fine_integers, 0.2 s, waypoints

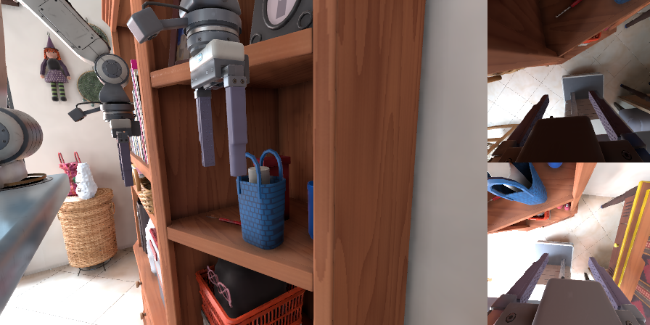R 583 -179 226, 0 0 -100, 0 -100 0, 80. L 489 165 160, 0 0 -100, 0 -100 0, 80. Camera 453 -460 272, 50 85 -16, 86 -51 -5
58256,-17854,22595,31415,-4,-3,8000,48895,16530,15983,-31415,9,4,8000

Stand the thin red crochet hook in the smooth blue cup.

58263,-17855,19881,31412,4,6,8000,48902,16529,13270,-31415,11,-12,8000
